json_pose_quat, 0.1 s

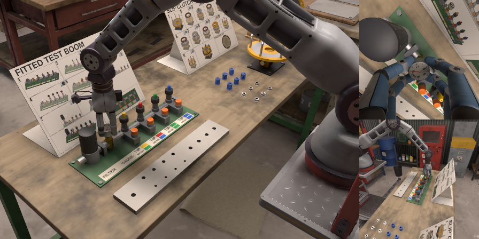R 850 207 888, 0 0 -100, 79 -61 0, 18, tips 20 -16 145, 18 18 145, -18 17 146, -18 -17 145. Base. Camera 162 734 1576, 48 -63 -61, -78 -63 3
{"arm": {"position": [0.850, 0.207, 0.888], "rotation": [0.002, -0.898, -0.440, 0.001], "gripper": 0.018, "thumb": [0.020, -0.016, 0.145], "index": [0.018, 0.018, 0.145], "middle": [-0.018, 0.017, 0.146], "ring": [-0.018, -0.017, 0.145]}, "base": [0.000, 0.000, 0.000]}

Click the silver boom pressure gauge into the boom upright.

{"arm": {"position": [0.850, 0.207, 0.878], "rotation": [0.003, -0.898, -0.440, 0.001], "gripper": 0.003, "thumb": [0.018, 0.015, 0.128], "index": [0.019, -0.025, 0.118], "middle": [-0.017, -0.025, 0.118], "ring": [-0.017, 0.026, 0.119]}}
